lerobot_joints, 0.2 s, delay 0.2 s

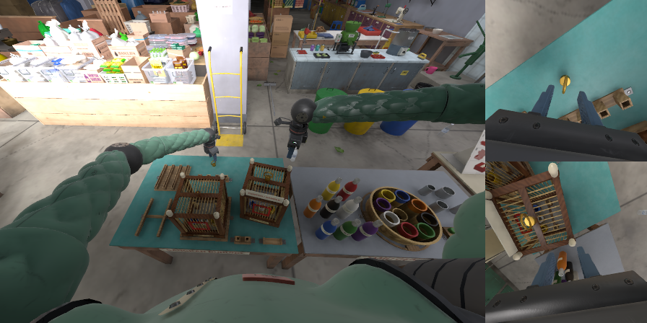R joints 99 61 -114 123 -96 74 -3, 631 -289 1152, 0 1 -100, 91 -40 0, 42. L joints 67 16 -99 51 81 -64 -15, 937 106 827, 0 0 -100, -81 -59 0, 46. Torso joints 927. Base. Head -7 49. Camera 145 -13 1683, 65 -8 -76, -12 -99 0
{"right_j1.pos": 98.7, "right_j2.pos": 60.6, "right_j3.pos": -113.7, "right_j4.pos": 123.4, "right_j5.pos": -95.8, "right_j6.pos": 73.6, "right_j7.pos": -3.4, "right_grip.pos": 38, "left_j1.pos": 66.8, "left_j2.pos": 16.4, "left_j3.pos": -98.6, "left_j4.pos": 51.4, "left_j5.pos": 80.7, "left_j6.pos": -64.3, "left_j7.pos": -14.9, "left_grip.pos": 41, "t1.pos": 927.3, "forward.pos": 0.0, "left.pos": 0.0, "turn_left.pos": 0.0, "pan.pos": -6.8, "tilt.pos": 48.7}

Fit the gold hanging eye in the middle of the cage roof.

{"right_j1.pos": 98.6, "right_j2.pos": 60.6, "right_j3.pos": -113.7, "right_j4.pos": 123.4, "right_j5.pos": -95.8, "right_j6.pos": 73.6, "right_j7.pos": -3.4, "right_grip.pos": 38, "left_j1.pos": 65.4, "left_j2.pos": 15.1, "left_j3.pos": -98.1, "left_j4.pos": 48.1, "left_j5.pos": 80.5, "left_j6.pos": -63.4, "left_j7.pos": -16.7, "left_grip.pos": 41, "t1.pos": 927.3, "forward.pos": 0.0, "left.pos": 0.1, "turn_left.pos": 0.0, "pan.pos": -6.7, "tilt.pos": 48.6}
